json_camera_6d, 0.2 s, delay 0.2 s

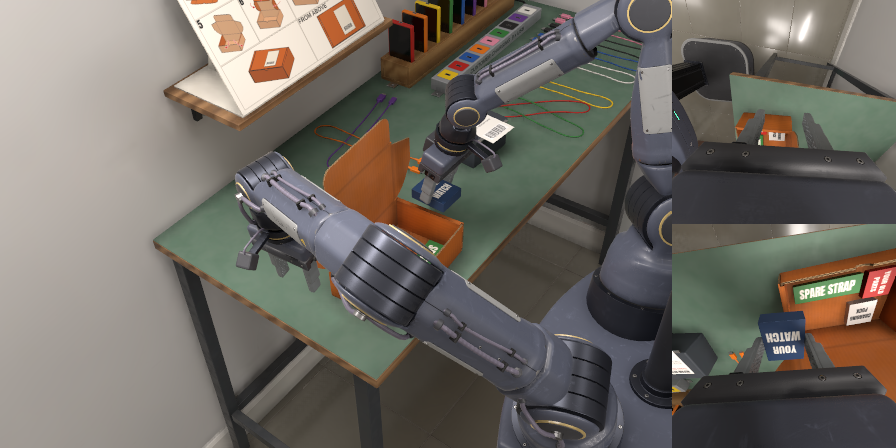R 192 -71 1414, -11 60 79, -66 55 -51, 58. L -62 85 1218, 16 65 75, -81 -34 47, 54. Base. Camera 1054, -8 -73 -68
{"right": {"position": [0.192, -0.071, 1.414], "rotation": [0.743, 0.579, -0.336, -0.660, 0.553, -0.508], "gripper": 0.058}, "left": {"position": [-0.062, 0.085, 1.218], "rotation": [-0.562, 0.681, -0.469, -0.811, -0.344, 0.473], "gripper": 0.054}, "base": [0.000, 0.000, 0.000]}

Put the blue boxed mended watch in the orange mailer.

{"right": {"position": [0.125, -0.015, 1.406], "rotation": [0.798, 0.531, -0.284, -0.588, 0.587, -0.556], "gripper": 0.056}, "left": {"position": [-0.062, 0.085, 1.218], "rotation": [-0.562, 0.681, -0.469, -0.811, -0.344, 0.473], "gripper": 0.054}, "base": [0.000, 0.000, 0.000]}
